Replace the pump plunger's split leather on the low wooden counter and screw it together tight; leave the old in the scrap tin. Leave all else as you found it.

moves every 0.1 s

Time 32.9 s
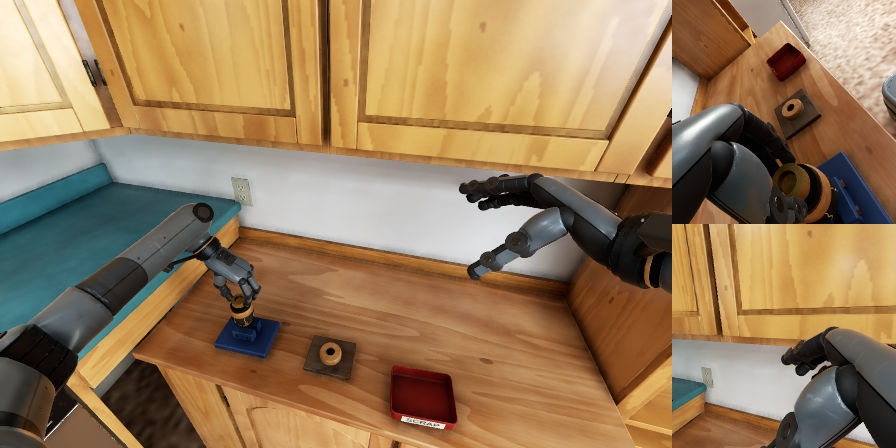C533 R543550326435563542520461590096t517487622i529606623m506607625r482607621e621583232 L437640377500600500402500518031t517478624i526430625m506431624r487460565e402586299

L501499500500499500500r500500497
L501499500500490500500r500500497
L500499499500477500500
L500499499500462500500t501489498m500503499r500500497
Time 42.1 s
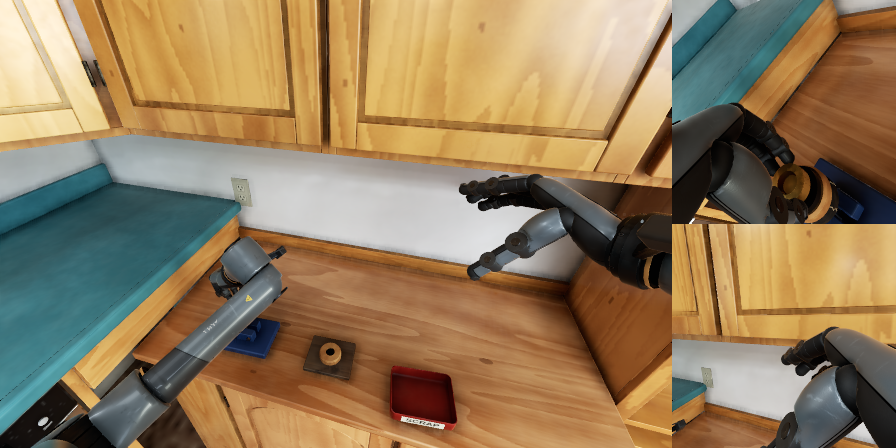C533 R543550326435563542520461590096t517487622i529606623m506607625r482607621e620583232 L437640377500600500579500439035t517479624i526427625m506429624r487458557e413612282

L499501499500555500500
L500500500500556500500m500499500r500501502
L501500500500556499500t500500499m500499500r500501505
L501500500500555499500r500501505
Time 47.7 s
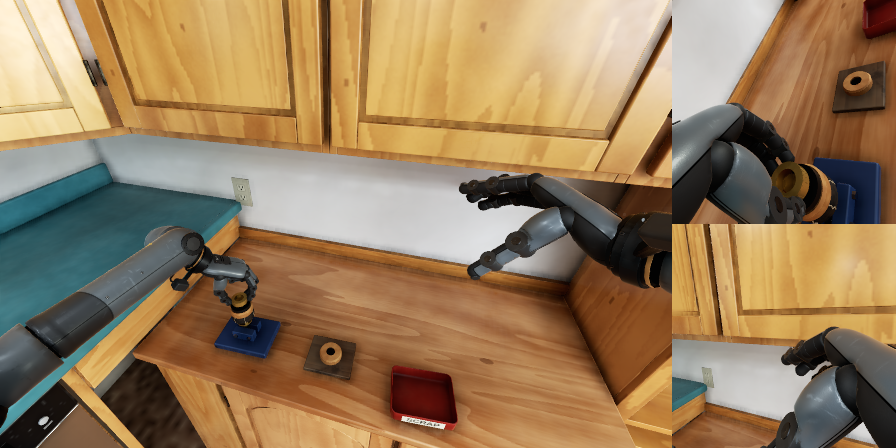C533 R543550326435563542520461590096t517487622i529606623m506607625r482607621e621583232 L437639378499600499412499452031t516476623i526428624m506430624r487460563e390587282

L501500499501450499500r500500497e493510473
L501500499501450499500
L501500499501449500500
L501500500501448500500r500499498
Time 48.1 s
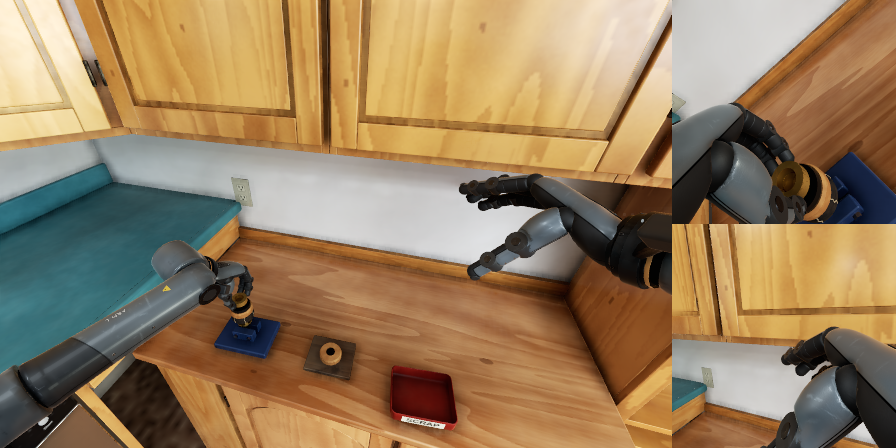C533 R543550326435563542520461590096t517487622i529606623m506607625r482607621e621583232 L437639377500600499477499403031t517476623i526428624m506430624r487460559e390595274

L501500500501448500500
L500500500501448500500
L500500501500447500500r500499498
L500499501500449501500
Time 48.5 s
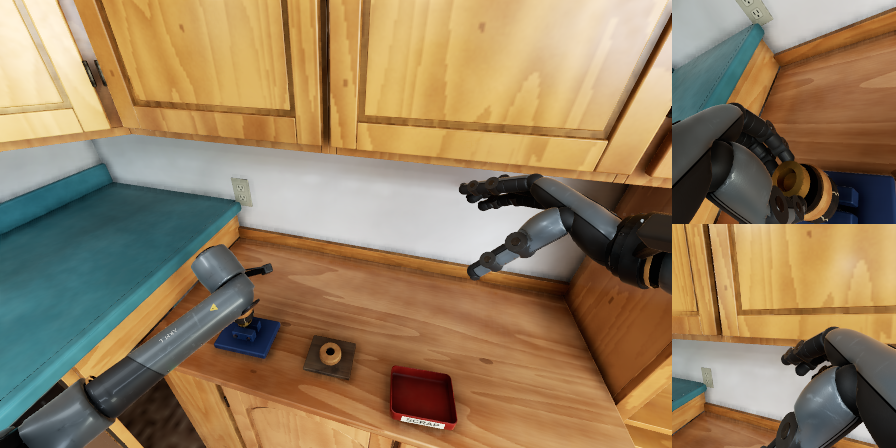C533 R543550326435563542520461590096t517487622i529606623m506607625r482607621e620583232 L436640377501600499552499415031t517476623i526428624m506431624r487459558e403607279

L500499500500458501500
L500499500501470501500
L500499500500484501500
L499499500500494501500
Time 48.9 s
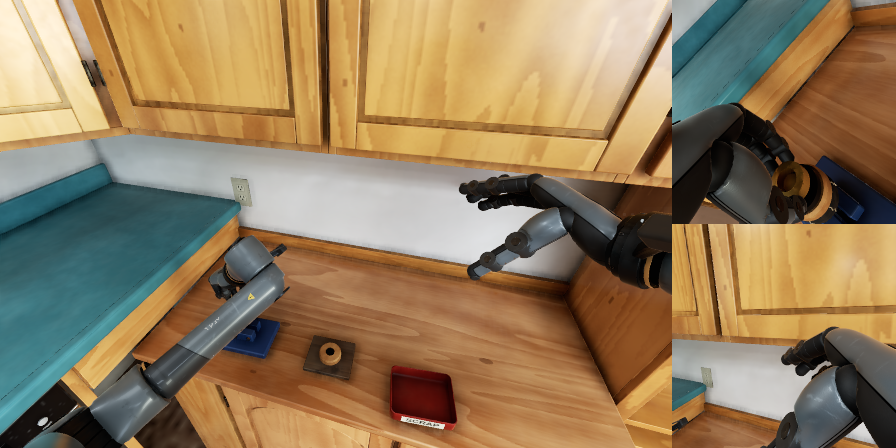C533 R543550326435563542520461590096t517487622i529606623m506607625r482607621e620583232 L437640377500600500584500446031t517476623i526428624m506431624r487458556e415612286

L499499500t500495499i500502500m500503499r500499500
Lt500494499
Lt500492499i500503500m500504499
L499497500t500494499i500502500m500502499
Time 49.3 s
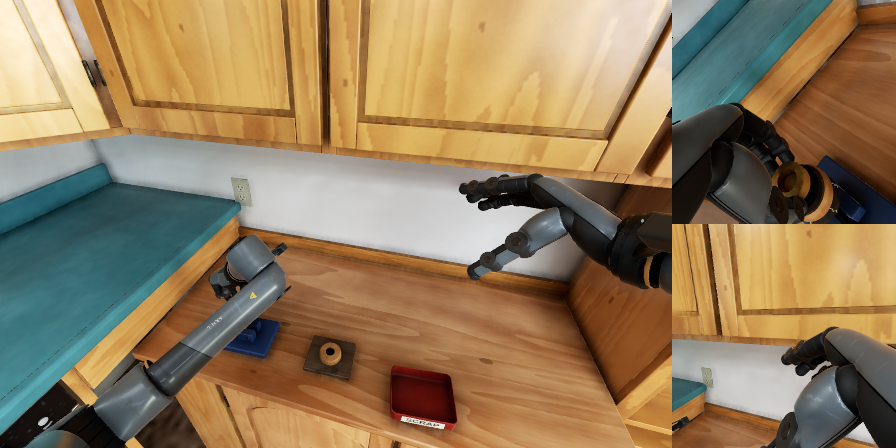C533 R543550326435563542520461590096t517487622i529606623m506607625r482607621e620583232 L437639377500600500585500447031t517477624i526428624m506431624r486457556e415612286

L499496500
Lt500493498m500503499
L501499500t501494499
L501499500
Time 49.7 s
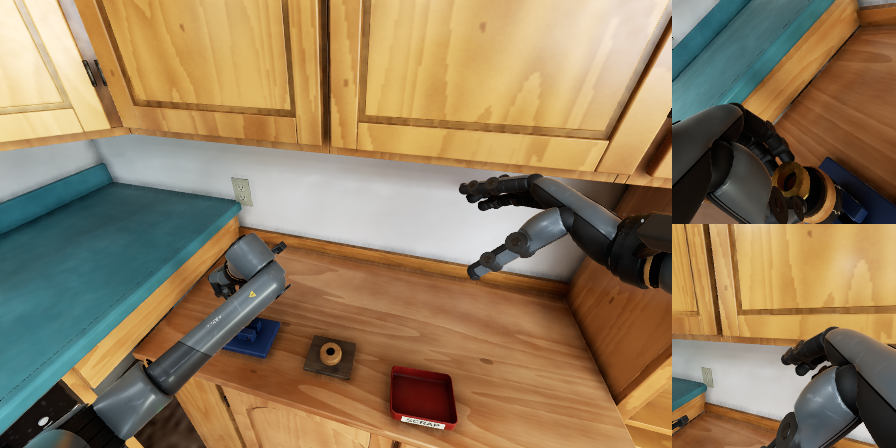C533 R543550326435563542520461590096t517487622i529606623m506607625r482607621e620583232 L436638377500600500585500447031t517476623i526428625m506430624r486457556e415611286

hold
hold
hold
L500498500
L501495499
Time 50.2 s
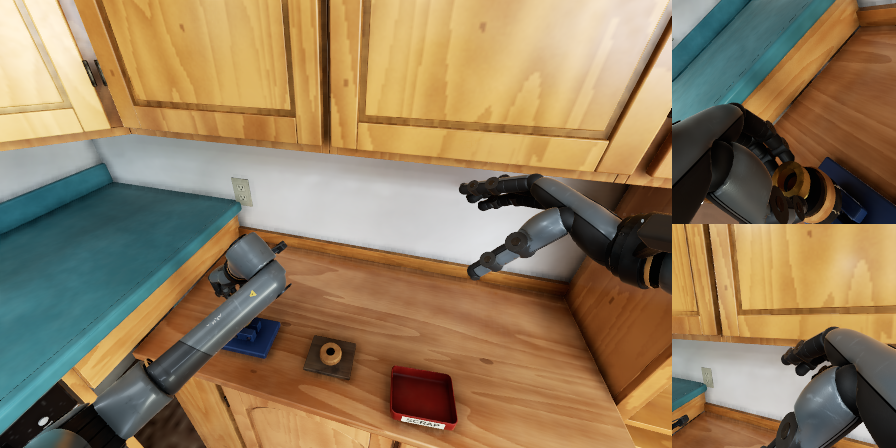C533 R543550326435563542520461590096t517487622i529606623m506607625r482607621e620583232 L437638377500600500585500447031t518477623i526428625m506430624r486457556e415611286

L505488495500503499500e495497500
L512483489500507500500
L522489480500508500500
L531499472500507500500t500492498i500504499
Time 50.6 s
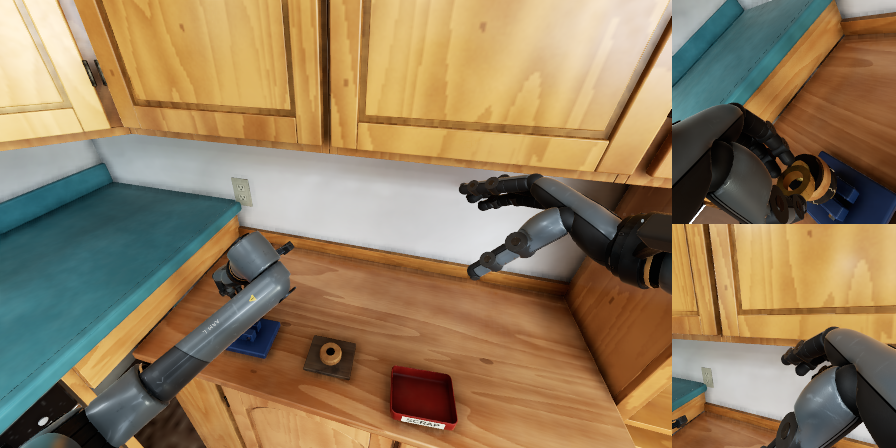C533 R543550326435563542520461590096t517487622i529606623m506607625r482607621e621583232 L444633371500600500580500440026t518473623i526429624m506433624r486457556e414611285

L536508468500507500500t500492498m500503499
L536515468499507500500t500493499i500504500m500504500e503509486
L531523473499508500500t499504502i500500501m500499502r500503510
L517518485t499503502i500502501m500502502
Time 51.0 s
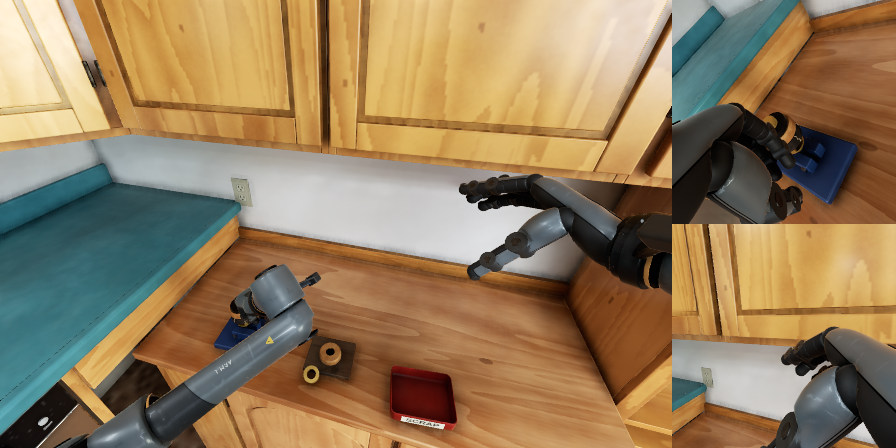C533 R543550326435563542520461590096t517487622i529606623m506607625r482607621e620583232 L458641358499600500573500431020t517469623i525432625m506435624r487459561e415615279

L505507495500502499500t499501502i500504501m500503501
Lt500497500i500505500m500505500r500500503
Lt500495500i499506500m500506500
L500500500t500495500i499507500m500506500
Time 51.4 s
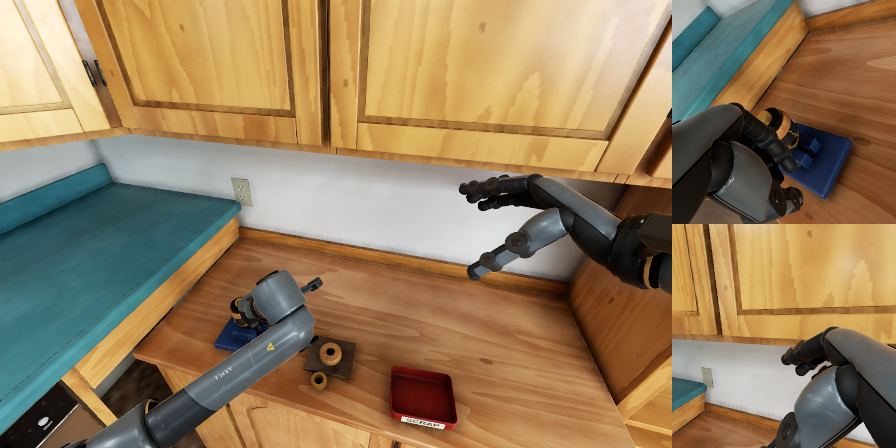C533 R543550326435563542520461590096t517487622i529606623m506607625r482607621e620583232 L458641358500600500572500431012t517467624i525438625m506440625r487460566e415616278

Lt500496500i499506500m500506500
Lt500496500i499507500m500506500
Lt500499500i500503500m500501500
L495498503502501501500t500507500i501493500m500491500
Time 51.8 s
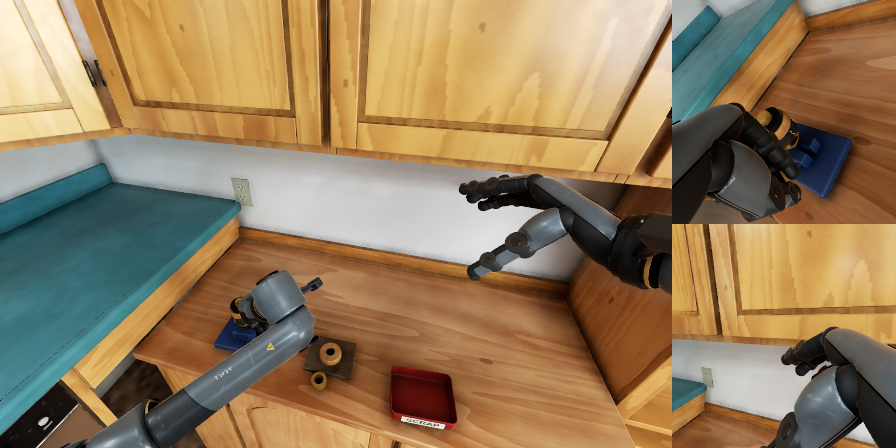C533 R543550326435563542520461590096t517487622i529606623m506607625r482607621e620583232 L458641358500600500572500431003t517464624i524444625m506445625r487460567e415616278

L488494507506503501500t500513500i501488499m500484499
L479491512510506501500t500517500i502482500m500482500
L471489516513508502500t500518500i502482500m500481500
L468487518515508503500t500518500i502480500m500482500
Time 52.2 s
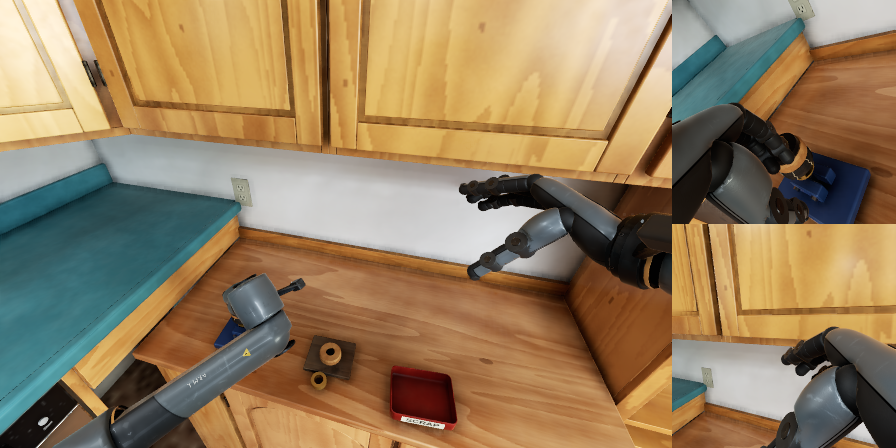C533 R543550326435563542520461590096t517487622i529606623m506607625r482607621e620583232 L450638363498599513566511426038t517480624i526426625m506426625r487460567e407613273

L468487519515508503500t500514500i501486500m500486500e470482482
L473489516513508502500
L479491512510506501500
L487495507506503501500
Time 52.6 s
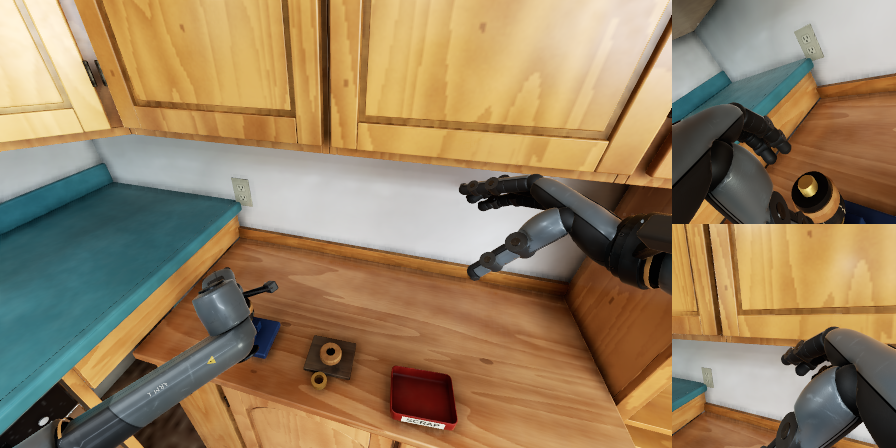C533 R543550326435563542520461590096t517487622i529606623m506607625r482607621e620583232 L437632372498594533557529423065t517494624i527413625m506412625r487460567e397606266

L495498503
hold
hold
hold
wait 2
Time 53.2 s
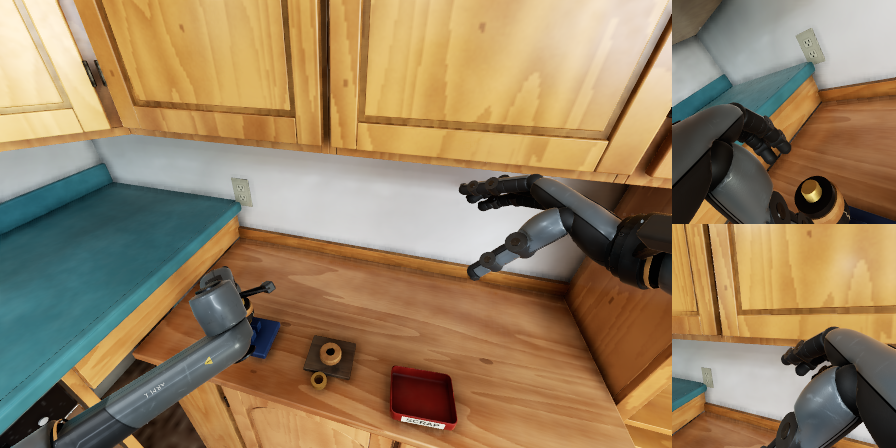C533 R543550326435563542520461590096t517487622i529606623m506607625r482607621e620583232 L436632372497594534556529423066t517494624i527413625m506412625r487460567e396606266

L499504504495500500500
L499508508489500499500
L499509511486501499500
L499509511485501499500
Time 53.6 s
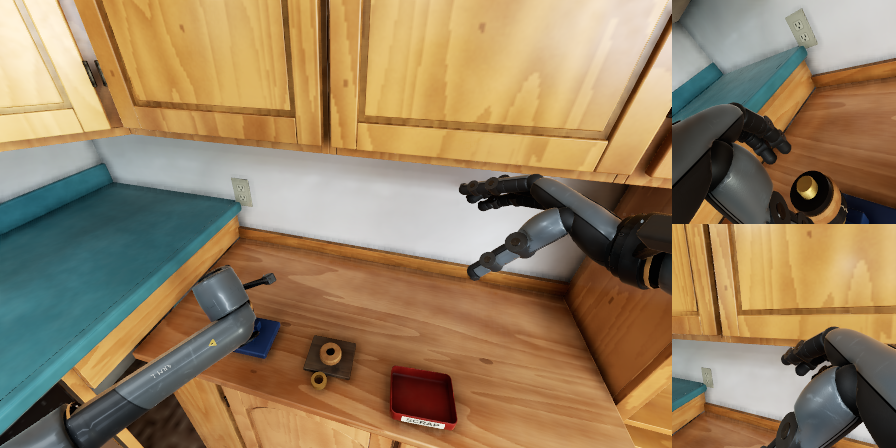C533 R543550326435563542520461590096t517487622i529606623m506607625r482607621e620583232 L436635374499598521556518419066t517494624i527413625m506412625r487460567e398605271

L499510510484500499500
L500511508485500499500
L500515505491500500500e505498513
L500519503497500500500
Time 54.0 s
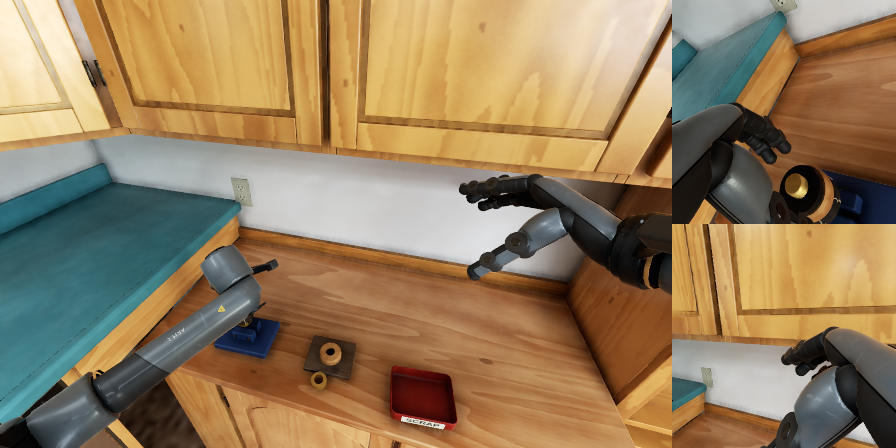C533 R543550326435563542520461590096t517487622i529606623m506607625r482607621e620583232 L436641377500600501556501417066t517494624i527413625m506412625r487460567e401605280

L500519501499500500500
L500516500t500498500i500501500m500503500
L500510500t500496500i500503500m500505500
L500505500t500496500
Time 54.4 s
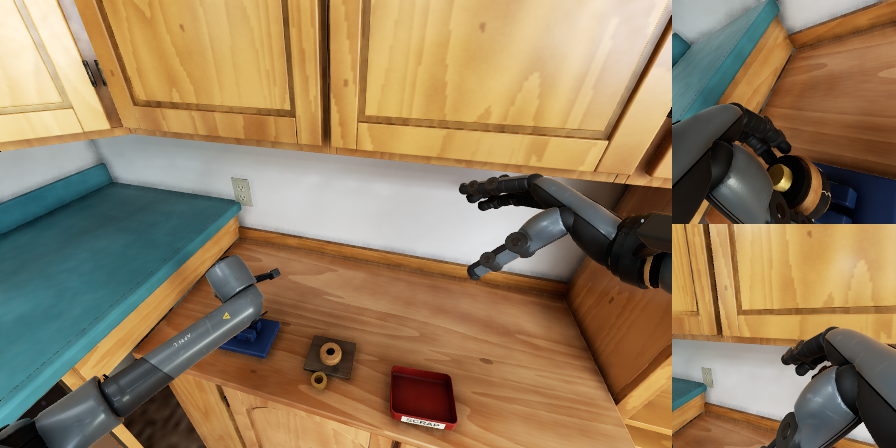C533 R543550326435563542520461590096t517487622i529606623m506607625r482607621e620583232 L436647378500600500556500417064t517494624i527413625m506413625r487460567e403606279

Lt500496500i500503500m500505500
Lt500496500i500503500m500505500
Lt500501500i500503500m500505500
Li500503500m500506500
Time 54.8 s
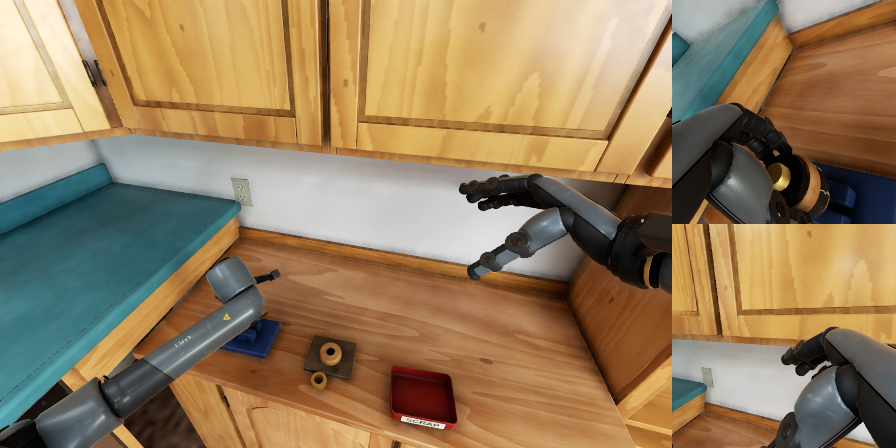C533 R543550326435563542520461590096t517487622i529606623m506607625r482607621e620583232 L436648378500600500556500417055t517490624i527417625m506420625r487460567e402606279

L500500500i500504500m500506500
Li500505500m500500499
Li500505500
Li499506500
Lt500497500i500502499m500502500
Lt500492500i500504499m500505500r500500498
Lt500487499i500506499m500507499r500500497
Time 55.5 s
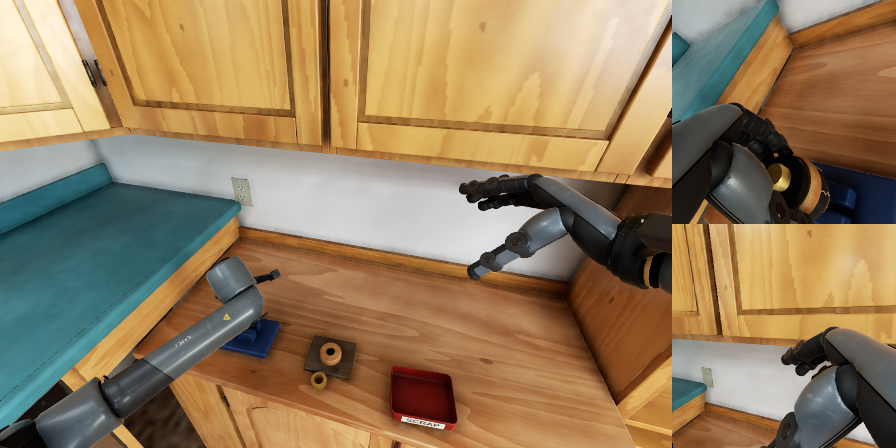C533 R543550326435563542520461590096t517487622i529606623m506607625r482607621e620583232 L436648378500600500556500417051t517491624i526422625m506423624r487460566e403606279

Lt501487499i499507499
Lt501486499i499509499m500507499r500500497
Lm500508499r500500497
hold
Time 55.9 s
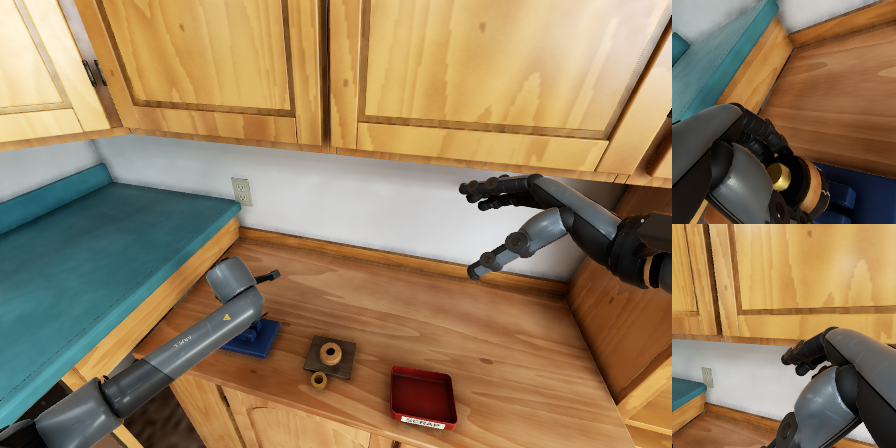C533 R543550326435563542520461590096t517487622i529606623m506607625r482607621e620583232 L436648378500600500556500417050t517490624i526423625m506424625r487460562e403606279

Lr500500497
hold
L500498500
L500493500m500507498r500499498
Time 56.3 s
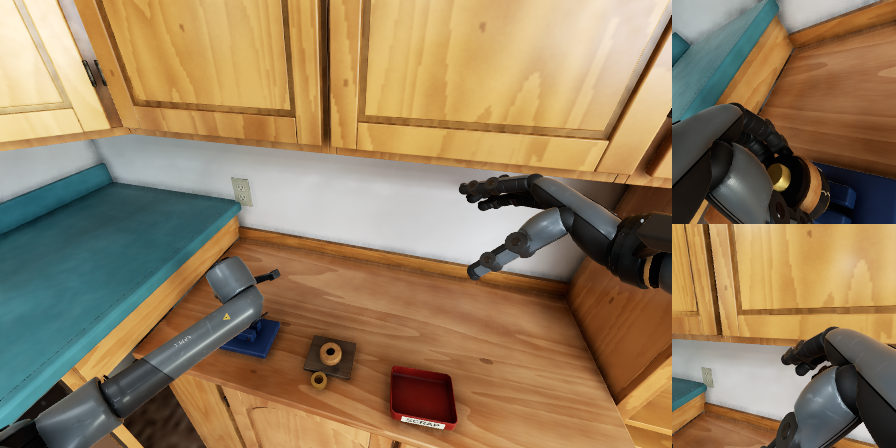C533 R543550326435563542520461590096t517487622i529606623m506607625r482607621e620583232 L436647378500600500556500417050t517490624i526423625m506424625r487460559e403606279

L500485499
L500477499
L501473500r500499499
L506476502500502500500
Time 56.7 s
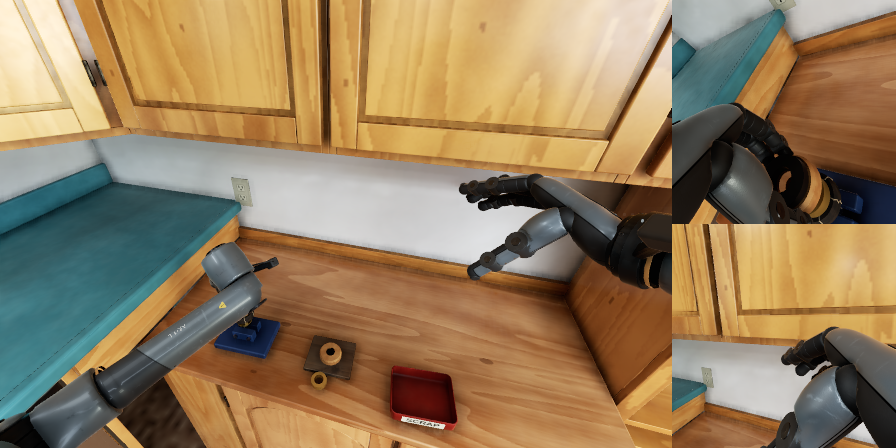C533 R543550326435563542520461590096t517487622i529606623m506607625r482607621e620583232 L436639378500600500556500417050t517490624i526423625m506425625r487459558e402605280

L513484504500504500500
L521496509500505500500r500499499
L529507511500504500500e514501516
L532514512500503500500
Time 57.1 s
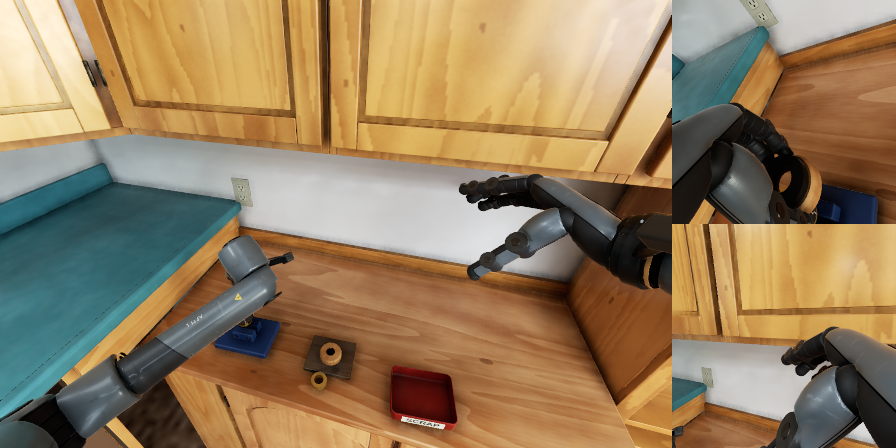C533 R543550326435563542520461590096t517487622i529606623m506607625r482607621e620583232 L447638381500600500551500414050t517490624i526423625m506425625r486457557e406605286

L532517512500503500500
L531520511500503500500
L530521511501503500500
L528524510501503500500
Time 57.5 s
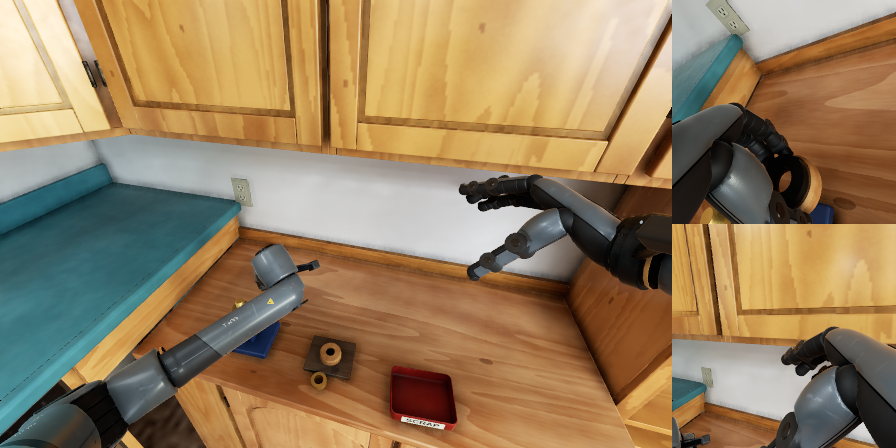C533 R543550326435563542520461590096t517487622i529606623m506607625r482607621e620583232 L460647387500600500547500412050t517490624i526423625m506425625r486457556e415607292

L525526510501504500500
L523529509500504499500
L520531507500504499500
L515533505500504500500e513504504
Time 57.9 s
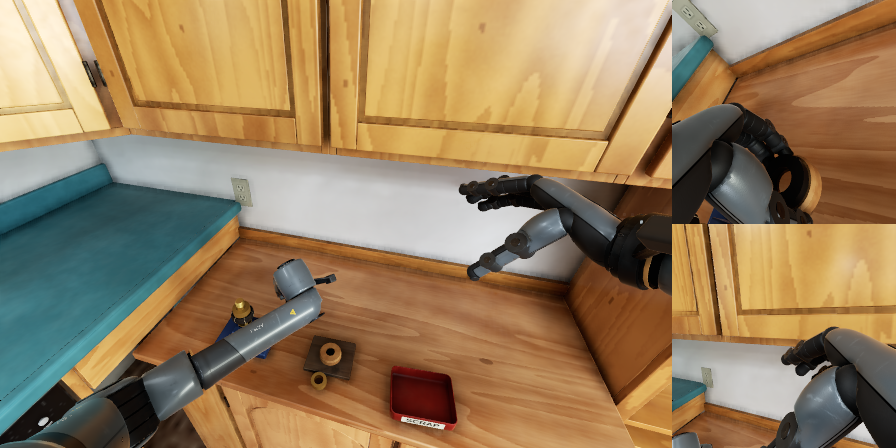C533 R543550326435563542520461590096t517487622i529606623m506607625r482607621e620583232 L469660390500600500541500409050t517490624i526423625m506425625r486457556e424610295

L511534504501503500500e511503502
L507533502501503499500e509504500
L504529501500503499500
L501521500500502500500
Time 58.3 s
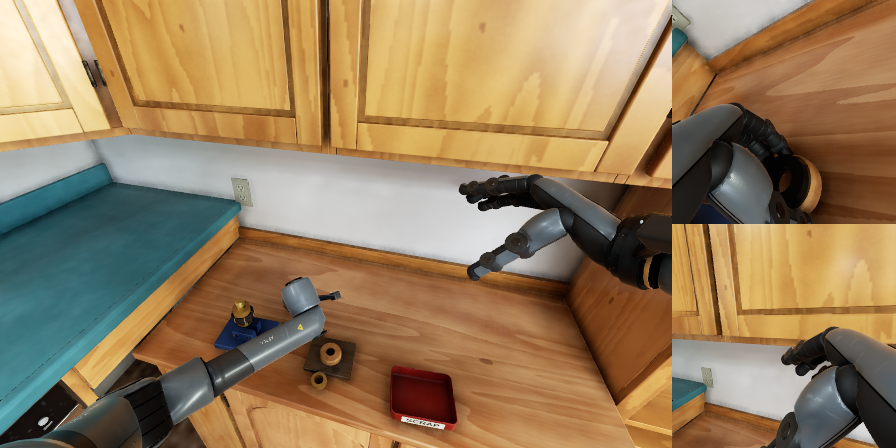C533 R543550326435563542520461590096t517487622i529606623m506607625r482607621e620583232 L472674391500600500537500407050t517490624i526423625m506425625r486457556e428611296

L500512500
L500505500
L500501500
Lt502486499m500507498
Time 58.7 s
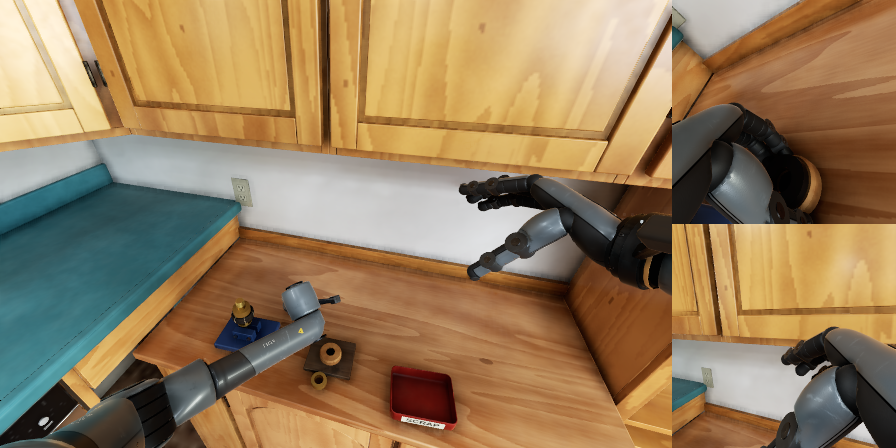C533 R543550326435563542520461590096t517487622i529606623m506607625r482607621e620583232 L472676392500600500537500407050t516490624i526423625m506425625r486457556e429612296

hold
Lt502489499i499506499m500505498
Lt500496500i500502500m500502500
Lt499500500i500499500m500499500
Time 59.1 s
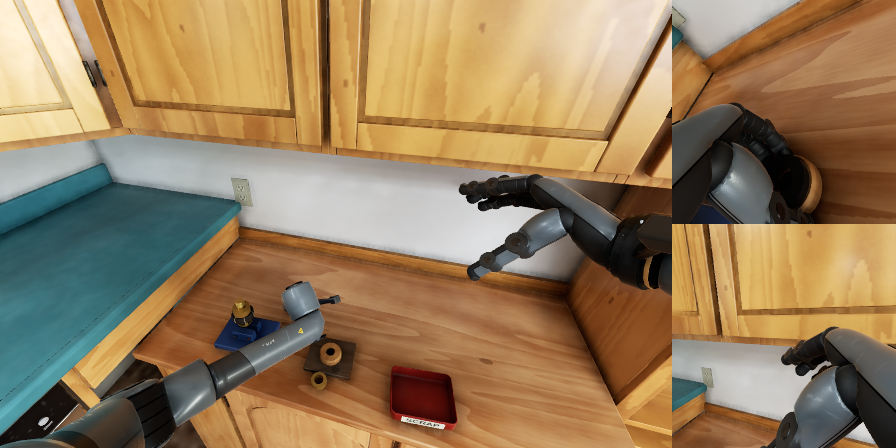C533 R543550326435563542520461590096t517487622i529606623m506607625r482607621e620583232 L472676391500600500537500407051t517491624i526423625m506424624r486457556e429612296

L500499499t499501500i500498500m500498500
L500498500t500501500i500498500m500498500
L500494501t500502500i500497500m500498500
L500490500t500505500i501493500m500493500r500501502
